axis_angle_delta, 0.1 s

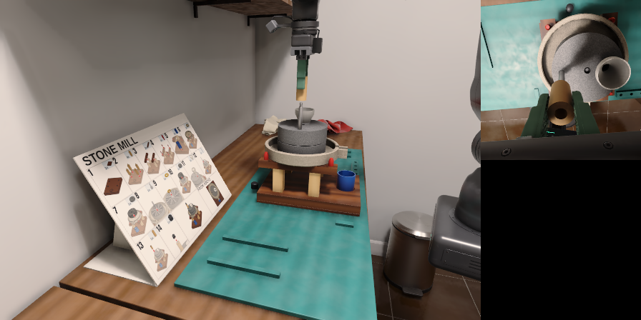R 530 70 1158, 0 0 -100, 25 -97 0, 26. Camera 206 862 1258, 52 -78 -35, -84 -55 -2

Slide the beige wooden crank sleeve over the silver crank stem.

position: 0.0 -0.1 -0.3; gripper: 0.0
